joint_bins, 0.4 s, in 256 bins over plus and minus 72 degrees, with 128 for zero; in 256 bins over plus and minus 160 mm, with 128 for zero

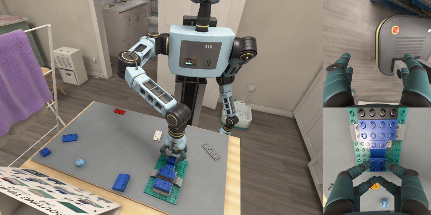R joints 90 21 -105 74 -86 75 -22, 541 -96 889, 1 0 -100, -27 -96 0, 25, tips 19 -20 130, 19 21 131, -19 5 126, -19 -5 126. L joints -34 -7 24 69 -154 42 -134, 59 268 469, 0 -18 -98, 0 -98 18, 112, tips 19 66 131, 19 -66 131, -19 -66 131, -19 66 131. Torso joints 701. Base. Camera 990 -122 1499, -78 -5 -62, -9 100 3

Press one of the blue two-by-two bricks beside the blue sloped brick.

126 127 128 126 127 127 127 22 128 128 128 128 128 128 128 128 128 128 128 128 128 128 128 128 128 128 128 255 128 128 128 128 128 128 128 128 128 128 128 128 128 128 128 128
